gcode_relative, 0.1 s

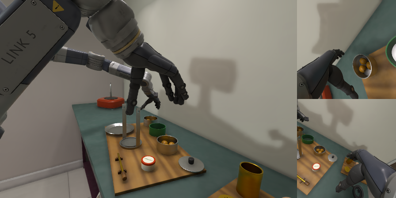R 517 -198 291, 11 21 -97, 95 26 16, 96, tips 15 -12 123, 21 106 124, 4 106 125, -13 107 122, -28 104 102. L 660 386 122, -24 38 -89, -92 -39 8, 96, tips 15 26 115, 21 -119 116, 4 -119 118, -12 -118 114, -28 -113 96. Base. Camera 427 -509 360, 24 95 -18, 97 -24 2

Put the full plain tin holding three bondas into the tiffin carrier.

T2 G91 G1 X1.4 Y-1.6 Z-2.2 A-1.6 B-2.7 C-1.8 S96.0
T2 M100 (ring) 0.0 2.0 2.1
